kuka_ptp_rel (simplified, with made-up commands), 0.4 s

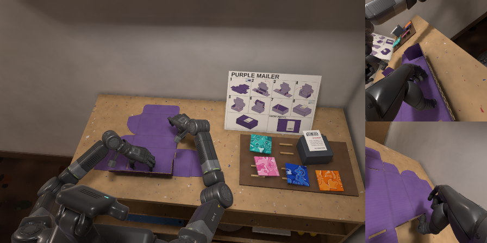R joints 61 18 -38 58 67 -56 -32, 681 -105 72, 19 20 -96, 67 70 27, 27, tips 19 18 106, 16 77 107, 6 43 75, -10 40 66, -21 39 60. L joints 54 21 -49 82 75 -78 -45, 493 32 17, 0 0 -100, -4 100 0, 62, tips 16 -8 124, 21 -87 125, 4 -83 124, -13 -86 121, -27 -88 109. Torso joints 275. Base. Camera -199 -300 1241, 62 11 -77, 12 -99 -5

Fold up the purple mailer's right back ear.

R: PTP_REL {A1 1.47, A2 -5.69, A3 -3.18, A4 -5.03, A5 -4.43, A6 0.70, A7 3.01}
R: GRIP(30.4)
R: SET_thumb({thumb_x -2.6, thumb_y -2.4, thumb_z 1.0})
L: PTP_REL {A1 0.00, A2 0.02, A3 -0.01, A4 0.08, A5 -0.02, A6 -0.01, A7 0.06}
L: GRIP(60.5)
